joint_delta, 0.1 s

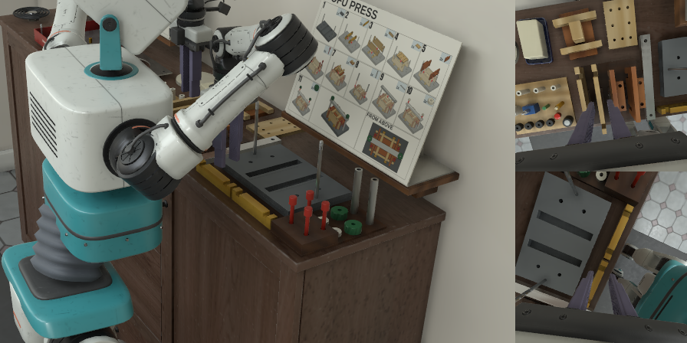R joints 132 11 -110 110 -52 71 -26, 322 -1 81, -1 -2 -100, -94 -35 1, 35. L joints 130 65 -109 115 -67 99 -126, 373 302 116, 0 -1 -100, 9 -100 1, 28. Torso joints 355. Base. Camera -438 -1458 913, 44 77 -46, 88 -48 5

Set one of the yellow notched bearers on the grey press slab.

R503430482471509450630500 L482511501514478495505500 B500500500
